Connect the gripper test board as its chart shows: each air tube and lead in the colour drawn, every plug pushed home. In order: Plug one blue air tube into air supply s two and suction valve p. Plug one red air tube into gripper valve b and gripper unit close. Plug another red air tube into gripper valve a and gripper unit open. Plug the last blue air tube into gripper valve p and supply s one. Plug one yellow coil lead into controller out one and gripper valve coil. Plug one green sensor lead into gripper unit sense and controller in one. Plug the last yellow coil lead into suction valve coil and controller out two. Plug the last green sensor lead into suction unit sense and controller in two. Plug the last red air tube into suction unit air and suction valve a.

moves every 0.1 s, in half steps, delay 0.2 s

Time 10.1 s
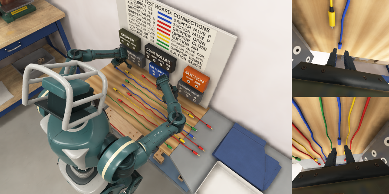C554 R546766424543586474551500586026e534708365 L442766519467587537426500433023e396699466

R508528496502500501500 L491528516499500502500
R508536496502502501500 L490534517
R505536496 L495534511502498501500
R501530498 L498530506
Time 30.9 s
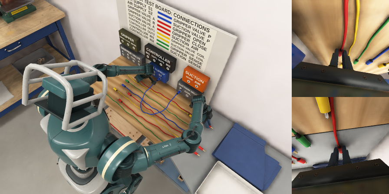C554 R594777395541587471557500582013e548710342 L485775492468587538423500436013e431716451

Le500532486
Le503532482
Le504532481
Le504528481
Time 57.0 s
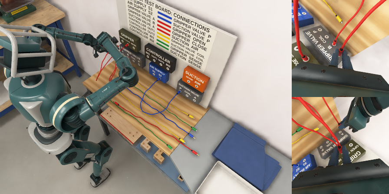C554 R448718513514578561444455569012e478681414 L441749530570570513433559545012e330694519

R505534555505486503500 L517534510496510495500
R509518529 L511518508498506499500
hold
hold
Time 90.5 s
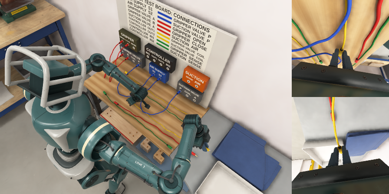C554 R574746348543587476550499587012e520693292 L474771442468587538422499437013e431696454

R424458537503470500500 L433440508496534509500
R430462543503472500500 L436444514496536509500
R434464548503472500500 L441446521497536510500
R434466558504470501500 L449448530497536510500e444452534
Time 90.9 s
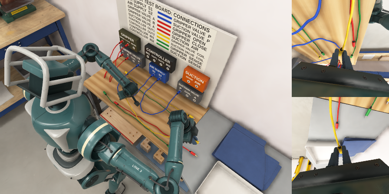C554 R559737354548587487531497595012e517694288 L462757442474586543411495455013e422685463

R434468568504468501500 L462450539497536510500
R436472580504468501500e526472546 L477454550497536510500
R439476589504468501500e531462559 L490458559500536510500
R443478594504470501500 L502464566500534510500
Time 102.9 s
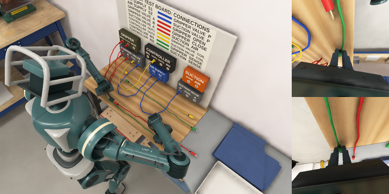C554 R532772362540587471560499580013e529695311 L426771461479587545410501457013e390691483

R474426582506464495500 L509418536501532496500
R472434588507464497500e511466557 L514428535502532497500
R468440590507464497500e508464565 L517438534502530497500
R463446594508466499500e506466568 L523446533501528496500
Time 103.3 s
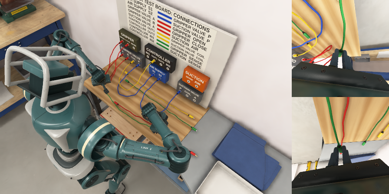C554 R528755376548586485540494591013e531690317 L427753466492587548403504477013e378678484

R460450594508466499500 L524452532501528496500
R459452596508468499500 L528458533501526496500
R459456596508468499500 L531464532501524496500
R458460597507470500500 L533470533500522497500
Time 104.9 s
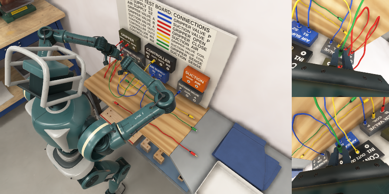C554 R494724460532584545452473584013e519676373 L455728497534586537413515547013e363674483

R497514601507470505500 L545498547500522497500
R507516583505474503500 L539502542500518497500
R512514563505482503500 L533504533498514499500
R511510533504492501500 L519504518
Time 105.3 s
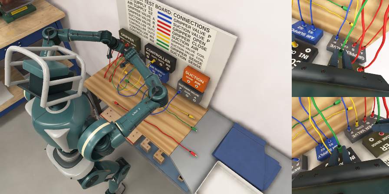C554 R490726483517582554435468569013e512681384 L465727507542586530423517561013e368676484

L508500506
hold
hold
hold
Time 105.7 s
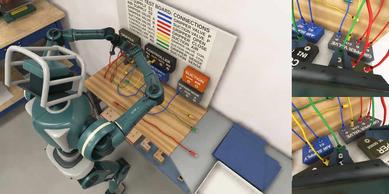C554 R492728491512581558430466563013e509685388 L470728512544586526427518566013e372678484

hold
hold
R515504506498498503500 L499500509
R527508510495496504500 L501500516501500498500
R525506513 L507500517
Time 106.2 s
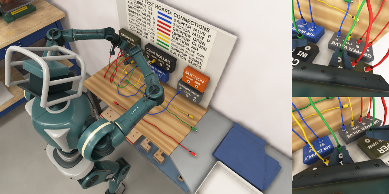C554 R492728491512581558430466563013e510685388 L470728512544586527427518565013e372678484

R515502513 L510500514
R509498511 L510498510
R507500510 L509500509
R509500509 L509500509
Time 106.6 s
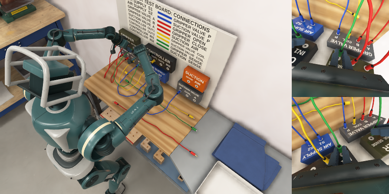C554 R497729494509582556430466562013e508686389 L471728515545585527427518566013e373679484

R509500509 L507500510
R507500507 L507500507
R505500506 L505500506
L505500506500500500500
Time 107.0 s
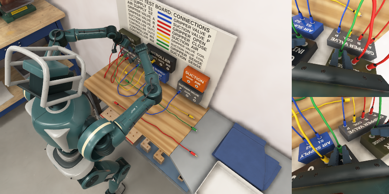C554 R498729495509582556430466562013e507687391 L472727517545585527427518566013e375679484

hold
hold
hold
R509502509
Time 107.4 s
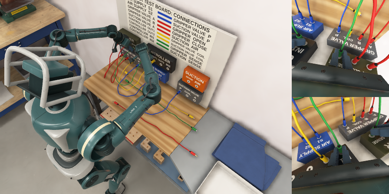C554 R498729496509582556429466562013e506687391 L473727518545586526427518566013e377679484

R515502513
R517502514
R517502514
R513502512
hold
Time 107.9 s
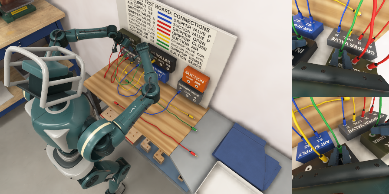C554 R499729497509583555429466562013e505687392 L473727518545585527427518566013e377679484

hold
R505502503
R501502498
R500502497
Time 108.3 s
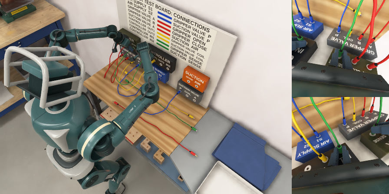C554 R500729497509583555430466562013e505688393 L473727518545585527427518566013e377679484

hold
hold
L498500499
L495500494
L487500484e483490500
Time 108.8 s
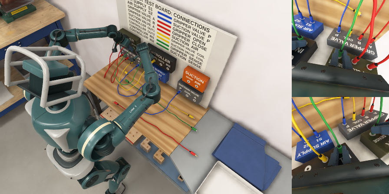C554 R500729498510582556429466562013e506687392 L473727518545586526427518566013e377679484

L483500473
L485498470
L488498472
L493498483
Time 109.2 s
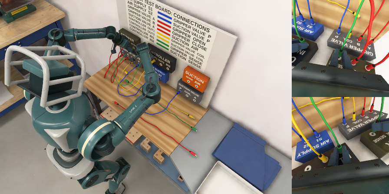C554 R500729497509582556429466562013e506687392 L471727515545585527427518566013e373678484

L497500493
hold
hold
hold
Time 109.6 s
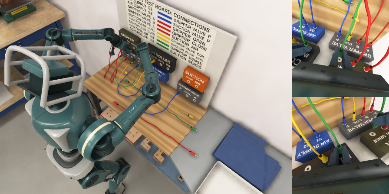C554 R500729497510582556429466562013e506687392 L469727511545585527427518566013e371677484

hold
L504500512498500503500
L505502523495500504500
L508502523
L510502517499500502500
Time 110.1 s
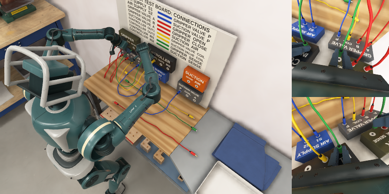C554 R500729497510582556429466562013e506687392 L470727513544586526426518565013e372678484

L509500511
L509498509
L508498506
L509500509
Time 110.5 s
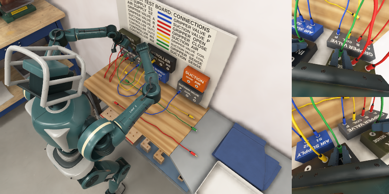C554 R500729497510582556429466562013e506687392 L472728516543587525426518565013e376679484

L507500507
L505502506
L507502505
L505502503
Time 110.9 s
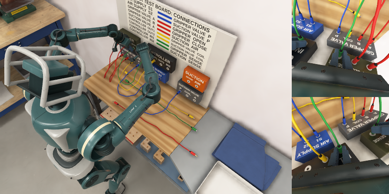C554 R500729497510582556429466562013e506687392 L473727517543587524426518565013e378679484

hold
hold
L509502509
L514502515
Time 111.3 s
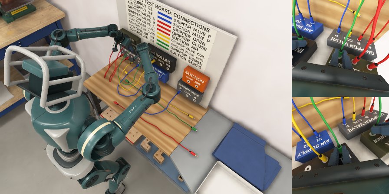C554 R500729497510582556429466562013e506687392 L473727518543587524426518565013e378679484

L517502517
L516502516
hold
hold
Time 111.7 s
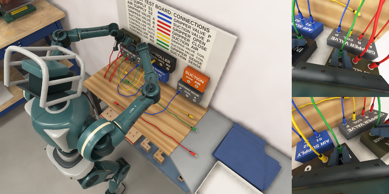C554 R500729497510582557429466562013e506687392 L474727519542588523426518565013e380679484

hold
L505502506
L500502500
L500502497
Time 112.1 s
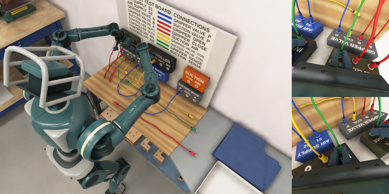C554 R500729497510582557429466562013e506687392 L474727519542588523426518565013e381680484

Le496496499
hold
hold
R501502498499500502514 L500502497500500500515
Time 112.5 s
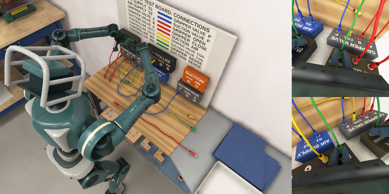C554 R500729497509582556429466562013e506687392 L474727519543587525426518565013e379679484

R501502498499500502511 L500502497500502500511
R501500498500500500500
hold
hold
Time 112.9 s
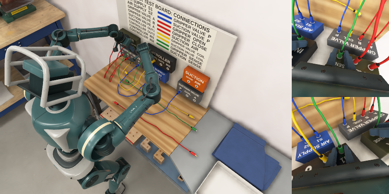C554 R500729497509582556430465562024e506687392 L474728518543587525427518566024e379679484

hold
R498478486 L489476495500498500500
R498458469498504499500 L479456488500496500500
R512448442497516498500 L476450475502486501500
R529456425496526495500 L482462467503474502500e490460490
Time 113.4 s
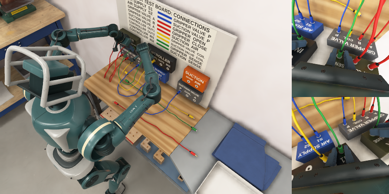C554 R500728496509582556429466562024e507687391 L473726518543587525426518565024e378678484

R549476417495534494500 L494478464503468502500
R556494417492536494500 L502492462502466504500
R561510418491538496500 L504502463504466505500
R564520420491538496500 L506504465504466505500
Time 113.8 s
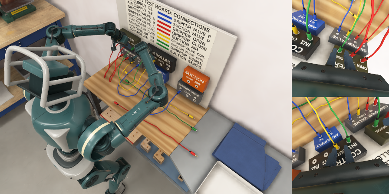C554 R505719482521583552440469574024e514679381 L470718512538587533417516553024e375671482

R565530419491538496500 L506506465502464504500
R566536422491538496500 L506504465502464504500
R566546422490538497500 L504504466502466504500
R566550422490538497500 L504504466502466504500e547482479
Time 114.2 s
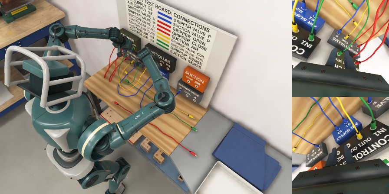C554 R519722465536585539461476589024e520677372 L471719504525587542406512531024e382667480

R565554423490538497500 L504506466501464506500e548484478
R566556424490538497500 L504506466501464506500e549488476
R565558423490538500500 L506506465501466506500
R566558424490538500500e514520470 L504506466501466506500
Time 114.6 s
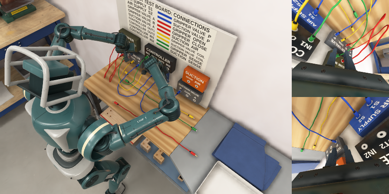C554 R533732449547586521487483598024e525680364 L472719497511587548401509506024e392664476

R565558426490538500500e511518474 L504506463499468504500
R561560428490536500500e510522480 L503506465499468504500
R561562428489536502500 L506506465499468504500
R562564431490536503500 L506506465499468504500
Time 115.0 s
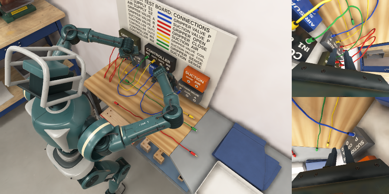C554 R546745433550587501514490598024e528685358 L473721489495587549402505481024e402663471

R559564434493536503500 L505506462499466504500
R552564441493534503500 L505506462499468504500
R540556457493526503500 L504504466499472504500
R525544476496516502500 L503504475499478502500
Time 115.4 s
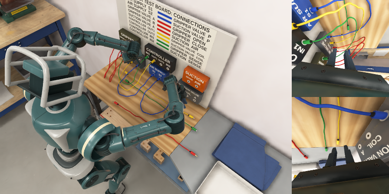C554 R559758418546587483540497592024e530691355 L474722482481587546409502458024e411665466

R511524488 L500502486499488502500
hold
R500500500 L500500500500500500500
hold
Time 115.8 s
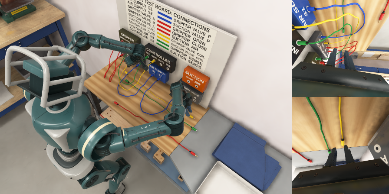C554 R566767412542587474552500585024e529696355 L475723476472587541417500444024e416666462

hold
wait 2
R499500502
hold
hold
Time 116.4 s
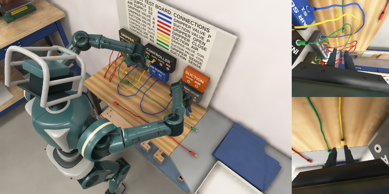C554 R566767412542587474552500586024e530696355 L475723476472587541417500444024e417666462

hold
R507508500498502499500
R516518502
R520530502
R520534502
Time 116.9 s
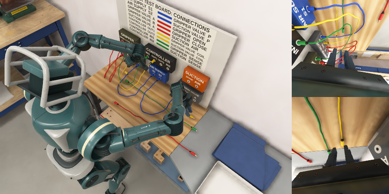C554 R566768412543586473553501585024e529696356 L475723476472587541417500444024e417666462

R512534501
R504528501
R500518500
hold
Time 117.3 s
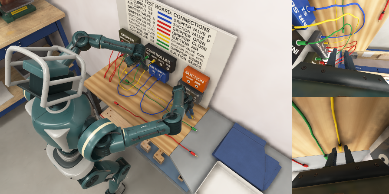C554 R570775412542586473553501585024e528700359 L475723476472587541417500444024e417666462

hold
R500500500500502500476
hold
R500500500500500500500
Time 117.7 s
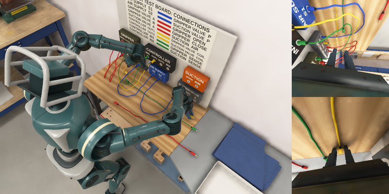C554 R570777412543586473553500585024e528701359 L475723476472587541417500444024e417666462

hold
hold
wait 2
R501476498 L500502497500500500505
R501446498 L496506495500502500504
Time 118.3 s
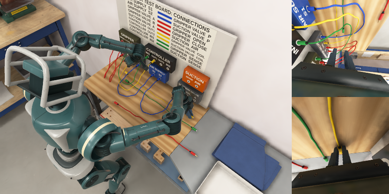C554 R570777412543586473553500585012e528701359 L475723476472587541417500444024e417666462

R503418495 L487516484
R505406489 L481528474500504500500e490498507
R510406485 L487540476500506500500e495504507
R509422487 L497542483500508500500e502512504
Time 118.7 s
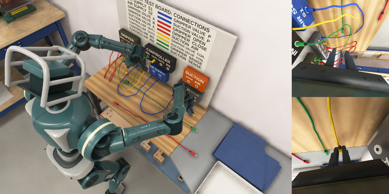C554 R570767412543586473553500585012e529696357 L474724475472587542417500445028e416667463

R506454492500500500500 L500530493
hold
hold
hold
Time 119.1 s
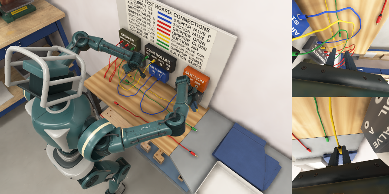C554 R572751409543586473553500585012e530689352 L472732471474587543414500448028e416668464

hold
B500498500
B500495500
L501500498 B500491500
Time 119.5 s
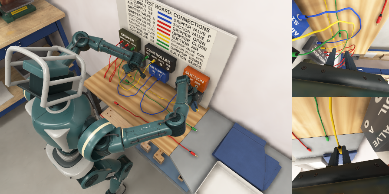C554 R572751409543586473553500585012e530689352 L472732471474587543414500448028e416668464

B500488500
B500484500
B499480500
R501500498 B499477500
